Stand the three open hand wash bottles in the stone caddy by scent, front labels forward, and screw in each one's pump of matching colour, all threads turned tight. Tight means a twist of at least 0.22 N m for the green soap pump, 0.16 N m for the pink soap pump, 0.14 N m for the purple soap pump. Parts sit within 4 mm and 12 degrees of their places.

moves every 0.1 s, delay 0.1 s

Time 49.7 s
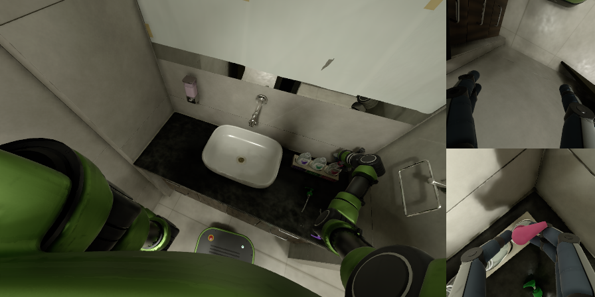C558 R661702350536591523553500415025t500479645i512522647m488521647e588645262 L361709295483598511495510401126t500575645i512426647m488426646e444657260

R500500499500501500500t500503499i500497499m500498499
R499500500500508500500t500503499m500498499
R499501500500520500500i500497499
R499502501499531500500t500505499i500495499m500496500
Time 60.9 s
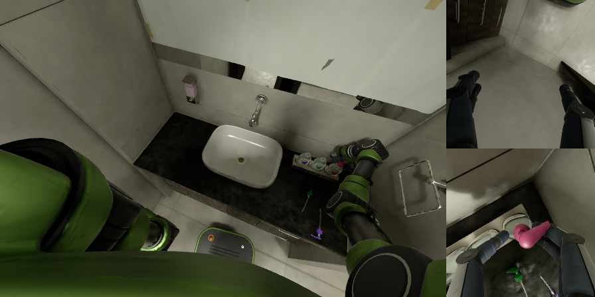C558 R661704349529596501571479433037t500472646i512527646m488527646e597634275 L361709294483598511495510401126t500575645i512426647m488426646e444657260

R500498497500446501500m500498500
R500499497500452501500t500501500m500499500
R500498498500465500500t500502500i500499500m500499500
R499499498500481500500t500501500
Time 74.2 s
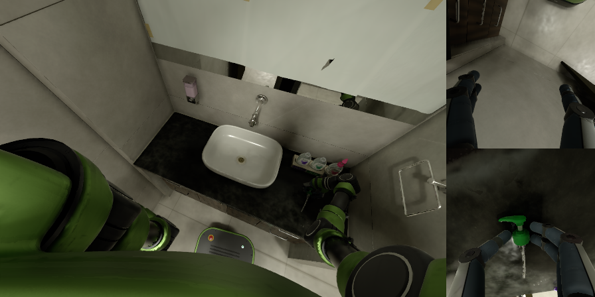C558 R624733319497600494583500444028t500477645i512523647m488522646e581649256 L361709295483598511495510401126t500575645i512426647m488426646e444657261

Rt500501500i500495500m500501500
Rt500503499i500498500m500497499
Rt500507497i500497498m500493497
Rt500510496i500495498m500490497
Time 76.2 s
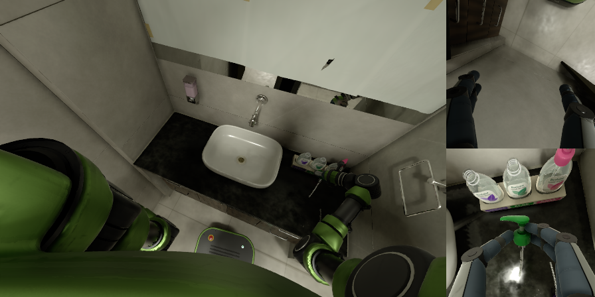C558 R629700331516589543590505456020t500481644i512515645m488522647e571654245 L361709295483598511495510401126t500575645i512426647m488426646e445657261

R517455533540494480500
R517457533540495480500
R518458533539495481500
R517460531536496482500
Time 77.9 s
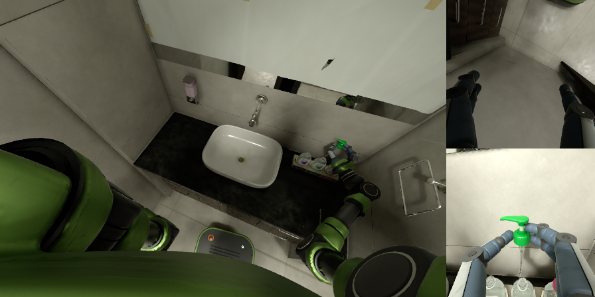C558 R642668356531506595595495469020t500481645i512515645m488521646e573654245 L361709295483598511495510401126t500575645i512426647m488426646e444657261

hold
R499499498499500499500
R499500498498500497500
R499503497498500496500
R499507498498500496500
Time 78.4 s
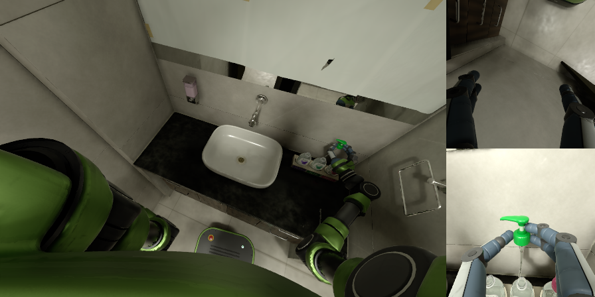C558 R642668356532507595595493469020t500481645i512515645m488521646e573654245 L361709295483598511495510401126t500575645i512426647m488426646e444657261

R500514498
R500521499
R499529499
R498536500
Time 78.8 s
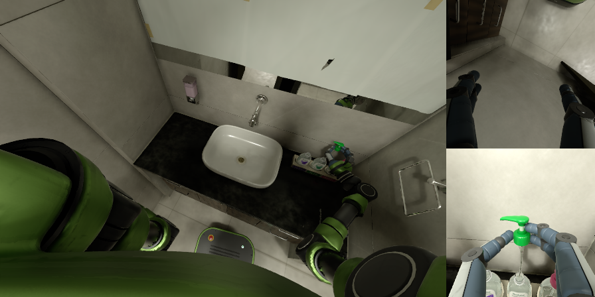C558 R642674356532507595595490469020t500481645i512515645m488521646e573654245 L361709295483598511495510401126t500575645i512426647m488426646e444657261

R497541500
R497543500
R498541500
R499536500
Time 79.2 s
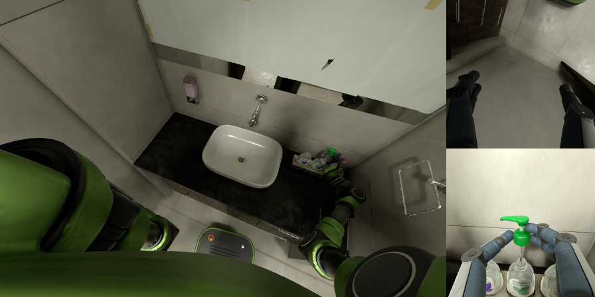C558 R641688356532507595595490469020t500481645i512515645m488521646e575653247 L361709295483598511495510401126t500575645i512426647m488426646e444657261

R499528499
R499520499
R499511499
R500504499
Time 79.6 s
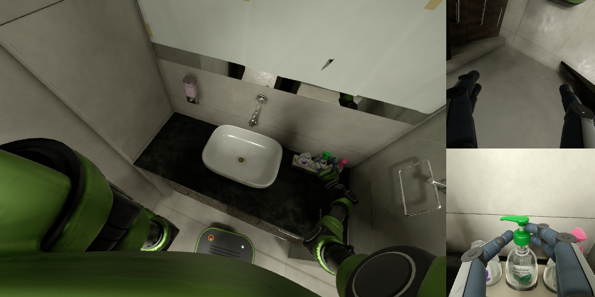C558 R640698356532507595595490469020t500481645i512515645m488521646e579651250 L361709295483598511495510401126t500575645i512426647m488426646e444657260

hold
hold
R499502501497500491500
R498505502495500484500
R497505502494500482500
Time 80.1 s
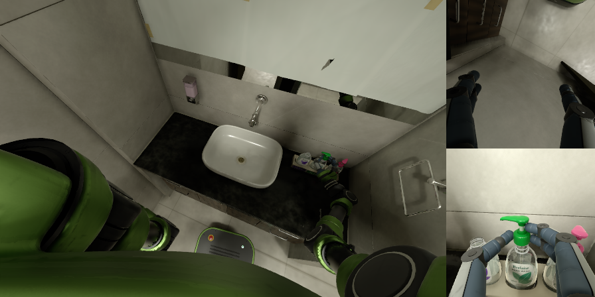C558 R641699356532507594594487469020t500481645i512515645m488521646e580651251 L361709295483598511495510401126t500575645i512426647m488426646e444657261

R499504500495500486500t500507498i500496498
R501501499497500491500
R503501498499500497500
R503500498502500504500
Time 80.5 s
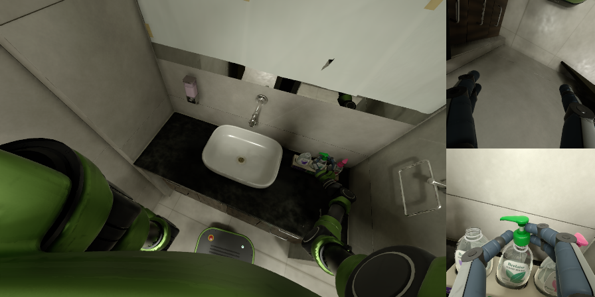C558 R640701357533507594590468471020t500481645i512514644m488521646e578652250 L361709295483598511495510401126t500575645i512426647m488426646e445657260

R503501498503500509500
R502501498504500514500
R502502498505500515500t500505499i500498500m500491498
R501502498504500513500t500502499i500499500m500497499
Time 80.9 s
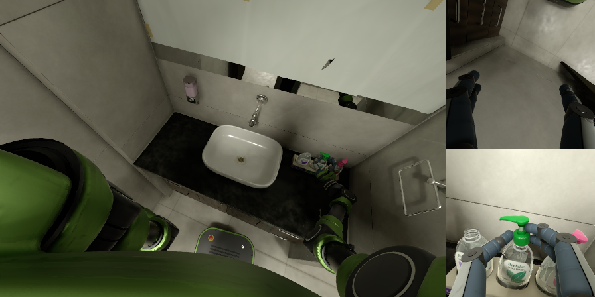C558 R641701357533507594592477470020t500480645i512514644m488521646e581651252 L361709295483598511495510401126t500575645i512426647m488426646e444657261

R501503498503500508500t500499500i500501500m500501500
R501503498501500504500t500498500i500502500m500502500
R501503499498500503500t500501500i500501500m500500499
R500501500488500506500t500499500i500502500m500501500
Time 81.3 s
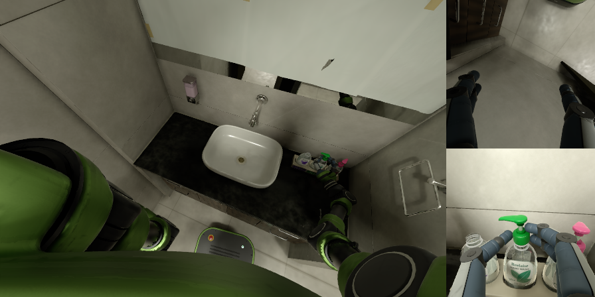C558 R642701356532507595594489469023t500478645i512515645m488523647e583649253 L361709295483598511495510401126t500575645i512426647m488426646e445657261

R499500501476501511500t500494500i500509501m500506500
R498498501465502515500t500492500i500513502
R499496502458503517500i500513502m500504500
R500495502455503518500t500497500i500511501
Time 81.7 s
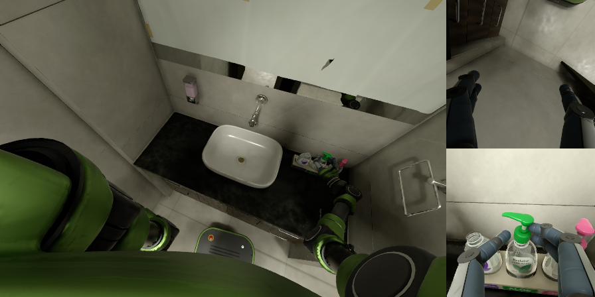C558 R641702357530531590595492471034t500473645i512522645m488527647e579651251 L361709295483598511495510401126t500575645i512426647m488426646e445657261

R501496503454504519500i500509501
R502495503457504518500i500501500
R502496503463503515500i500497500
R501497501476502510500i500496500
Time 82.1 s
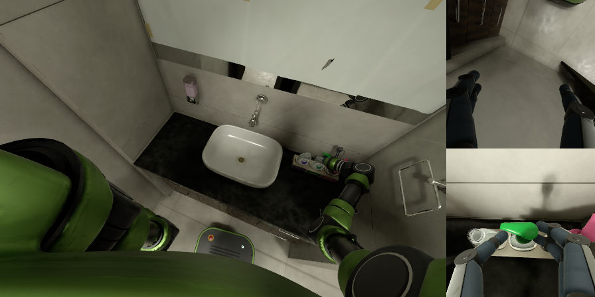C558 R641702358520578559595498470042t500471645i512532646m488528646e585647260 L361709295483598511495510401126t500575645i512426647m488426646e444657261

R499498499488501505500
Ri500498500
R499498498
hold
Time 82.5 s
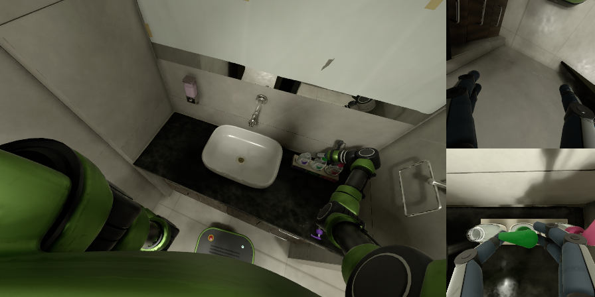C558 R641702357513590540595500469040t500471645i512529646m488528646e590641267 L361708294483598511495510401126t500575645i512426647m488426646e444656260

hold
hold
R500498499504500507500t500502500i500499500m500499500
R499496498507500512500t500505499i500496499m500496499
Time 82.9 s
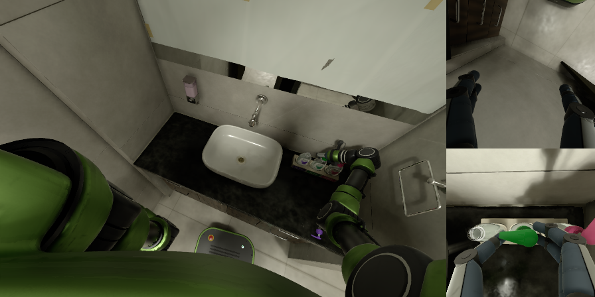C558 R641701358513590540595500469040t500471645i512528646m488528646e590641268 L361709294483598511495510401126t500575645i512426647m488426646e444657260

R500496498507500511500t500507500i500493500m500495500
R500497498504500506500t500504500i500496500
Rt500504501i500496501m500496501
R499499499t500504500i500496500m500496500
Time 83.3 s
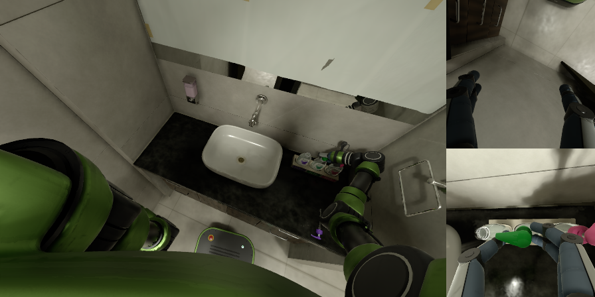C558 R641701357503588547594513469030t500476645i512523646m488524646e593640267 L361708294483598511495510401126t500575645i512426647m488426646e444657260

Ri500496500m500495500
Ri500499499m500498499
Rt500504498i500498499m500497499
Rt500507497i500496498m500495498
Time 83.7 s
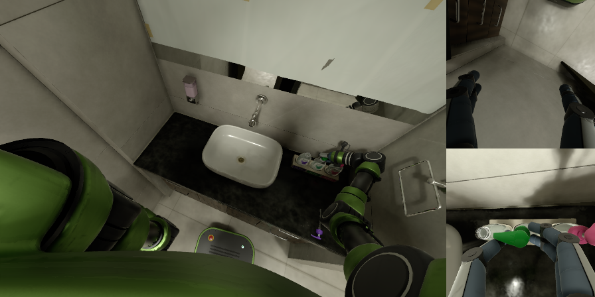C558 R641700357503588547594513469024t500479645i512520646m488521647e594640267 L361709294483598511495510401126t500575645i512426647m488426646e444657260

hold
R499499500499500499500t500506498i500494498m500493498
R498500501496500494500i500494499
R498501501493500488500
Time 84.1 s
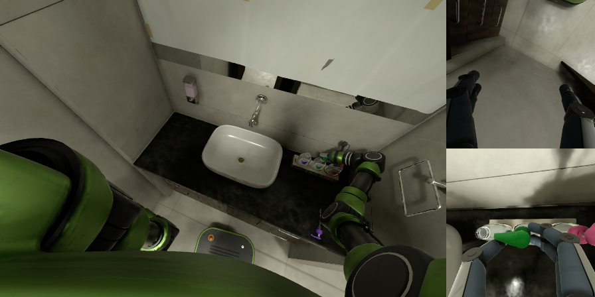C558 R641701357503589546594513469022t500481644i512520646m488521646e593640267 L361708294483598511495510401126t500575645i512426647m488426646e444657260

R499502500494500489500
R500503499497502494500
R500503499499511498500
R499503499500523500500
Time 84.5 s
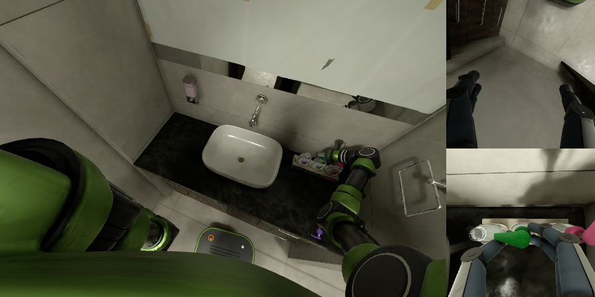C558 R641701358513590540595500468022t500481644i512520646m488521646e591641268 L361709294483598511495510401126t500575645i512426647m488426646e445657260

R498503500500534500500
R498501501500541500500
R498500501500545500500
R498500502501548499500
